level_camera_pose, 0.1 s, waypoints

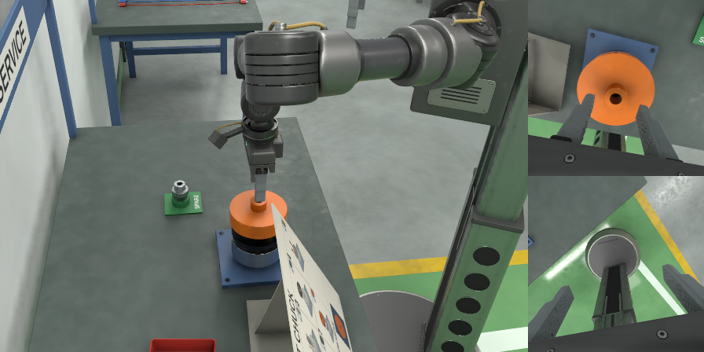R 235 547 1347, 0 100 0, 29 0 96, 110. L 13 752 943, 0 100 0, -15 0 99, 52. Base. Camera 957, 2 61 79, 100 -3 0
R559637587500600500529500596110 L503688486500600500485500599052 B500500500

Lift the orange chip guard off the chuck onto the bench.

L504698486500600500484500599052
